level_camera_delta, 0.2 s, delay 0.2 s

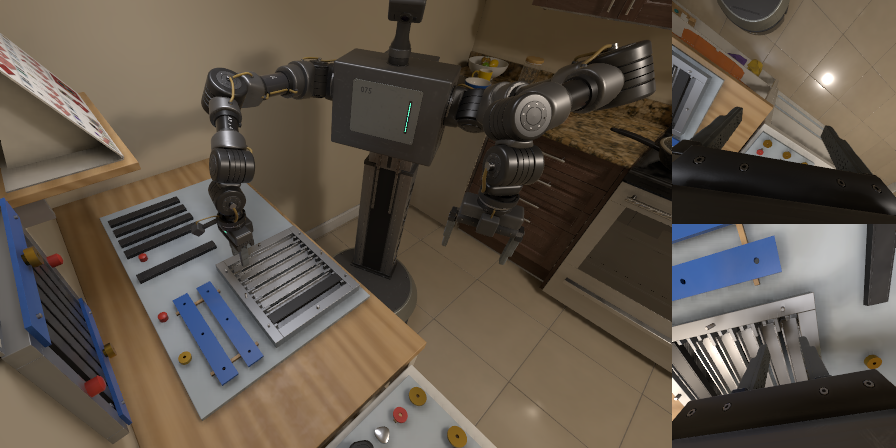R -236 690 632, 0 100 0, -65 0 76, 41. L 320 502 502, 0 100 0, 91 0 -41, 110. Base. Camera 1621, 3 66 75, 100 -4 0

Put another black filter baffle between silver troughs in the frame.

R399501537500500500500 L500500500 B500500500
